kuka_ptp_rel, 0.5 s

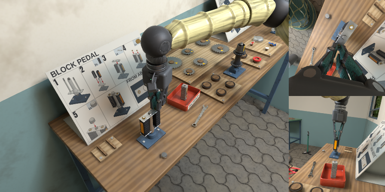R joints 122 48 71 104 111 91 -28, 713 -224 148, 0 -1 -100, 99 -16 0, 9. Torso joints 484. Camera 525 294 667, 31 -68 -66, -93 -37 -6

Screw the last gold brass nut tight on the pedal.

PTP_REL {A1 4.43, A2 -1.25, A3 -5.50, A4 1.60, A5 2.96, A6 -3.24, A7 53.59}
GRIP(5.8)
